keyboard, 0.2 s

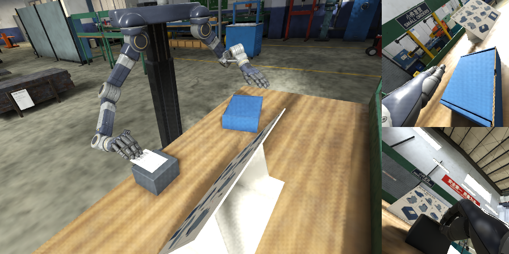R -228 443 551, 74 37 -56, 30 -93 -22, 0, tips 15 40 124, 21 52 125, 4 53 126, -13 51 122, -28 49 109. L 286 406 985, 10 97 -24, -37 26 89, 29, tips 55 -104 74, 26 -143 96, 4 -153 102, -18 -145 97, -39 -118 91. Base. Camera 521, -4 53 85, 100 8 0

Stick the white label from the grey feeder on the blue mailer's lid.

R> r7 w1 L> little 0 -2 -2
